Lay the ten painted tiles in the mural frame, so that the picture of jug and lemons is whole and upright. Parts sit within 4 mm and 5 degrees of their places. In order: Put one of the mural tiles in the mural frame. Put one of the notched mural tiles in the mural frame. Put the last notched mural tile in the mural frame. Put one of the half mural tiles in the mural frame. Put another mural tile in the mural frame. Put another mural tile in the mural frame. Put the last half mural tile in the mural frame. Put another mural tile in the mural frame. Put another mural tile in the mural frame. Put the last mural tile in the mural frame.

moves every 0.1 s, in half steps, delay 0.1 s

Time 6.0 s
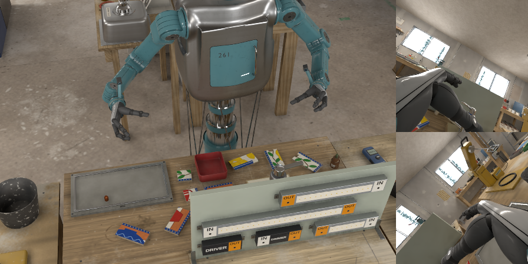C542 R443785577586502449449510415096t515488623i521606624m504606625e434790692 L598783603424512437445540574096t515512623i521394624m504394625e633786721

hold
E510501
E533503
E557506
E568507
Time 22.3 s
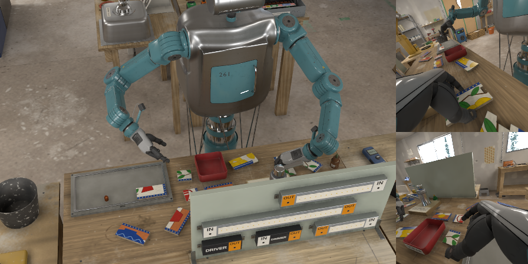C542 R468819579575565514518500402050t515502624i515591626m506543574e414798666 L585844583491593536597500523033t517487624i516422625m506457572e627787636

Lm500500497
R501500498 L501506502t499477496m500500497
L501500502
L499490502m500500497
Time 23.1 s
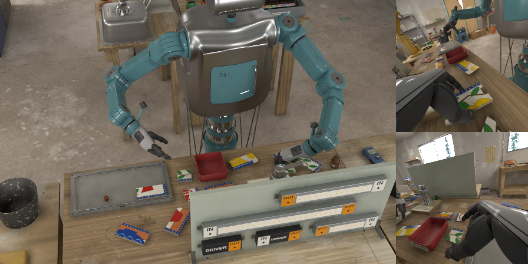C542 R469819580575564515519500402050t515502624i515591626m506543574e414799667 L583838585491593536597500526032t515486624i516422625m506457565e631784638

L462426537499472502500
L454428543499470504500
L440446547501470504500
L428470545501470504500
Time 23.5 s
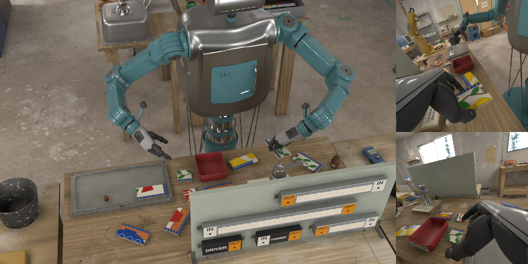C542 R469819580575564515519500402050t515502624i515591626m506543574e414799667 L576823592483593532590501544032t516486624i516422625m506456563e642782646

L419500526501470502500
L419518499499470502500e481514486
L438514465499470502500e471508472
L460498438499472504500
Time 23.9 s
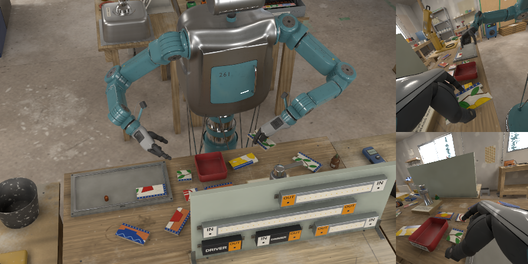C542 R469819580575564515519500402050t515502624i515591626m506543574e414799667 L559822597475593528578502562032t516486624i516422625m506456563e642783647

L473484436499476502500
L477476451498480501500
L487482473498488501500
hold
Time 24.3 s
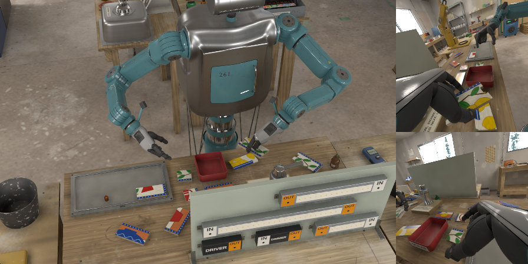C542 R469819580575564515519500402050t515502624i515591626m506543574e414798667 L552819585470593522566504575032t516486624i516422625m506456563e636783641

hold
hold
hold
B500498501
B500493502
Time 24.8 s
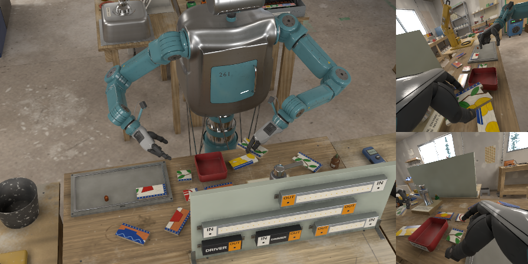C542 R469819580575564515519500402050t515502624i515591626m506543574e414798667 L551818584469593521564504577032t516486624i516422625m506456563e635783640

B499484504
B498475507
B498468510
B498461511
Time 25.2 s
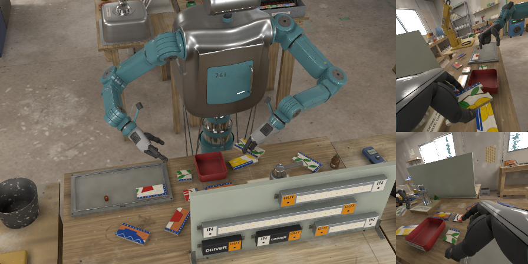C542 R464819578575565516520500402050t515502624i515591626m506543574e408798664 L547819583468593520563505577032t516486624i516422625m506456563e630783640

B498454513
L496498499501500498500 B497448515
B497443517
B497439518
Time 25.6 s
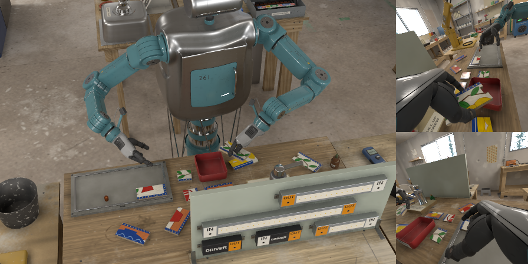C542 R449819571574564519524500403050t515502624i515591626m506543574e390798654 L532818579468593519560504580032t516486624i516422625m506456563e612783640

B497436519
L500500500 B497433519
B497432520
B497431520
